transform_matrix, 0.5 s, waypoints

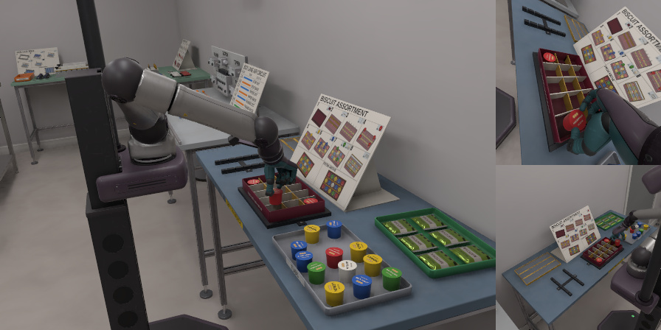R 369 -239 934, -7 -1 -100, 70 71 -5, 22, tips 17 21 107, 17 71 108, 6 44 64, -10 41 58, -22 41 52. Base. Camera -21 -1389 1460, 25 91 -34, 95 -29 -7
matrix: -0.706 0.705 -0.068 0.369 0.707 0.708 -0.009 -0.239 0.041 -0.055 -0.998 0.934; gripper: 0.022; thumb: 0.017 0.021 0.107; index: 0.017 0.071 0.108; middle: 0.006 0.044 0.064; ring: -0.010 0.041 0.058; little: -0.022 0.041 0.052
base: 0.000 0.000 0.000

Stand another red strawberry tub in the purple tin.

matrix: -0.707 0.705 -0.052 0.368 0.707 0.707 -0.031 -0.238 0.015 -0.059 -0.998 0.919; gripper: 0.007; thumb: 0.017 0.024 0.105; index: 0.018 0.066 0.106; middle: 0.006 0.045 0.064; ring: -0.011 0.041 0.058; little: -0.021 0.040 0.053
